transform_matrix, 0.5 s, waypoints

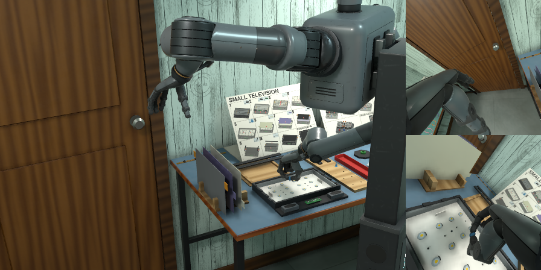R 327 -227 49, 0 0 -100, 99 -17 0, 1, tips 17 32 108, 25 54 110, 6 45 63, -13 42 57. L 529 199 436, 0 1 -100, -100 0 0, 96, tips 17 13 122, 29 -106 123, 6 -107 125, -18 -107 121. Base. Camera -432 1310 968, 56 -73 -39, -81 -59 -5
right matrix: 0.171 0.985 -0.001 0.327 0.985 -0.171 0.000 -0.227 0.000 -0.001 -1.000 0.049; gripper: 0.001; thumb: 0.017 0.032 0.108; index: 0.025 0.054 0.110; middle: 0.006 0.045 0.063; ring: -0.013 0.042 0.057
left matrix: -0.001 -1.000 0.001 0.529 -1.000 0.001 0.008 0.199 -0.008 -0.001 -1.000 0.436; gripper: 0.096; thumb: 0.017 0.013 0.122; index: 0.029 -0.106 0.123; middle: 0.006 -0.107 0.125; ring: -0.018 -0.107 0.121
base: 0.000 0.000 0.000

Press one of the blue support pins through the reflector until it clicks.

right matrix: 0.176 0.984 -0.002 0.337 0.984 -0.176 0.000 -0.188 0.000 -0.002 -1.000 0.026; gripper: 0.000; thumb: 0.018 0.039 0.105; index: 0.024 0.048 0.106; ring: -0.013 0.041 0.058
left matrix: -0.001 -1.000 0.001 0.529 -1.000 0.001 0.008 0.199 -0.008 -0.001 -1.000 0.437
